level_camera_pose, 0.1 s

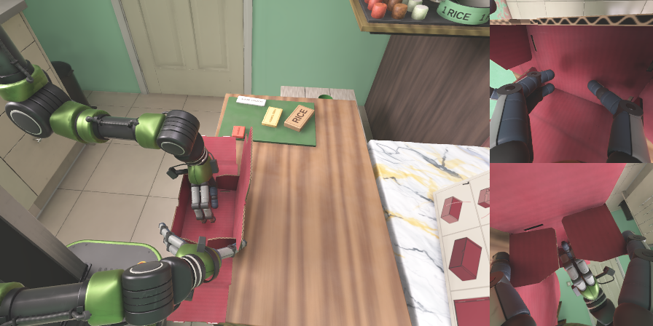R -106 618 316, -10 61 78, -97 -22 5, 126, tips 0 -98 130, 12 79 144, -12 91 136. L -91 629 395, 17 86 -47, 16 45 88, 50, tips 0 34 145, 12 -33 147, -12 -33 147. Base. Camera 663, -1 75 66, 100 1 0
R473654329490561578403478505126t500500500i500500500m500500500 L477657349517586453516545588050t500500500i500500500m500500500 B500500500

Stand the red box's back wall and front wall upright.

R474655329490562578403478505126t500505503i500495502m500497501 L477661349515585450515548587076t500526501
